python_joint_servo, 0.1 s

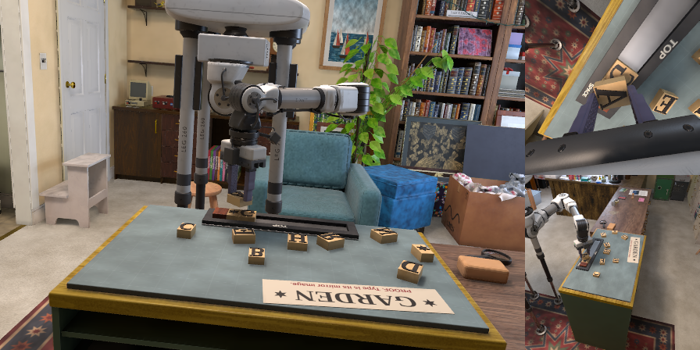R joints -85 94 87 138 85 89 -12, 548 84 838, 0 -1 -100, 66 75 -1, 45. Torso joints 558. Base. Camera 1524 185 1137, -97 -5 -25, -7 99 8
arm.servo_j([-1.482, 1.642, 1.520, 2.417, 1.477, 1.549, -0.212])
arm.gripper.move(0.045)
torso.move(0.558)
base.move(0.000, 0.000, 0.000)

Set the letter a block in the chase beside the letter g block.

arm.servo_j([-1.551, 1.624, 1.515, 2.389, 1.495, 1.566, 0.286])
arm.gripper.move(0.041)
